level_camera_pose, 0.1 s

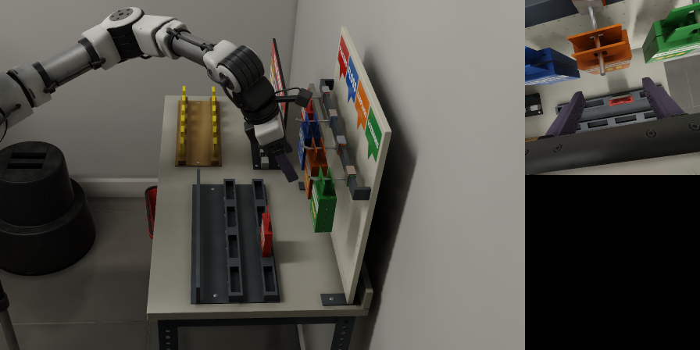R 97 723 989, 45 89 4, 8 0 -100, 80. Base. Camera 971, 4 61 79, 100 -6 0
R524681497545589504508500400080 B500500500

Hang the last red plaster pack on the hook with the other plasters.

R519689497545589503508499400080
